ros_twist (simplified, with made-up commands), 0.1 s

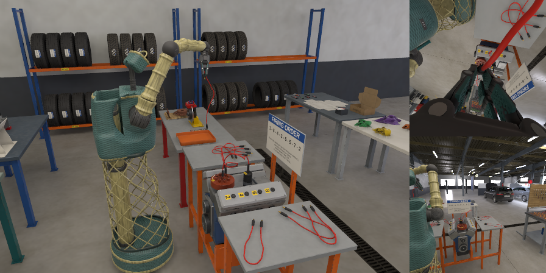R 624 61 714, -12 -49 -86, 99 -14 -6, 15. Base. Camera -27 -2282 1128, 25 90 -37, 96 -27 -1

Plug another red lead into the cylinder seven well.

twist: {linear: {x: 0.000, y: 0.000, z: 0.000}, angular: {x: 0.00, y: 0.00, z: 0.00}}
gripper: {position: 0.000}
cmd_vel: {linear: {x: 0.000, y: 0.000}, angular: {z: 0.00}}
